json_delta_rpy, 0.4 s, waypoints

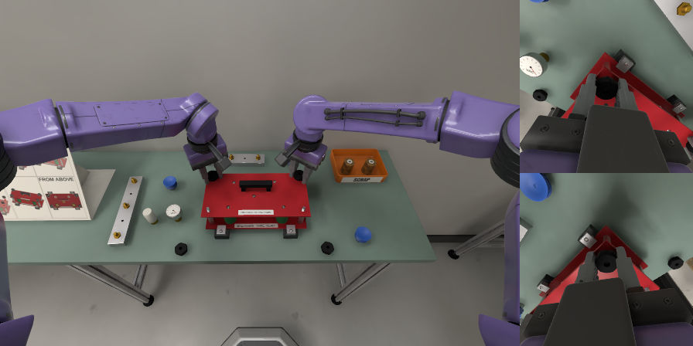R 538 -112 107, 0 0 -100, -57 -82 0, 30. L 536 132 107, 0 0 -100, 47 -88 0, 31. Base. Head 0 52. Camera 126 -1 636, 62 0 -78, 0 -100 0

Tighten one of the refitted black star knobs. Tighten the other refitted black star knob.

{"right": {"position": {"x": 0.1, "y": 1.0, "z": -0.1}, "rotation": {"roll": 0.0, "pitch": 0.0, "yaw": -1.0}, "grip": 0.43}, "left": {"position": {"x": -0.7, "y": 0.1, "z": -0.2}, "rotation": {"roll": 0.0, "pitch": 0.0, "yaw": -1.0}, "grip": 0.49}, "head": {"pan": -0.1, "tilt": -0.1}}
